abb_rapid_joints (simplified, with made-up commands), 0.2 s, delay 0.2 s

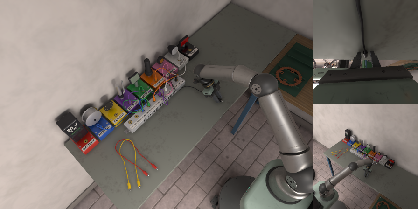R joints 26 58 19 72 -31 88 -13, 535 -196 16, -57 -15 -81, 25 -97 0, 28. Torso joints 511. Camera 277 479 1117, 39 -32 -86, -72 -69 -7
MoveAbsJ [25.6,58.2,19.4,71.7,-30.6,88.5,-13.4], v10, fine, tool0;
g_MoveTo 28.1;
Set_torso [511.2];

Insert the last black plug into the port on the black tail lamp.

g_MoveTo 0.0;
